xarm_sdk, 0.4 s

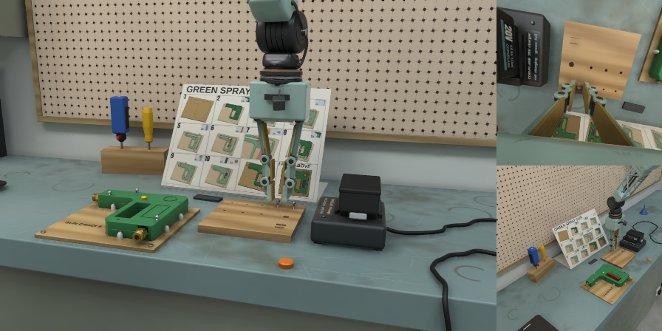R 883 -211 55, 0 0 -100, -1 100 0, 20. Camera -65 -394 349, 94 25 -24, 26 -97 1
arm.set_servo_cartesian([883.3, -210.6, 55.3, -179.9, -0.1, -179.5])
arm.set_gripper_position(96)

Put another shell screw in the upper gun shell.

arm.set_servo_cartesian([883.5, -210.6, 50.3, -179.8, 0.2, -179.5])
